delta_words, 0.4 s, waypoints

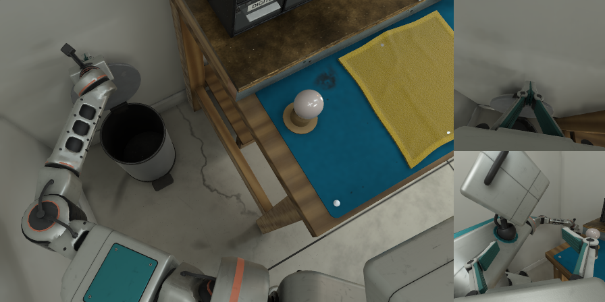R 424 518 -21, -100 8 -5, -6 -7 100, 144. L -397 947 564, -38 62 69, 88 -1 48, 0. Camera 1602, 3 96 28, 100 -3 0

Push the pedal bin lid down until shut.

R right 0 L left 2 down 30 away 3 tipaway 0
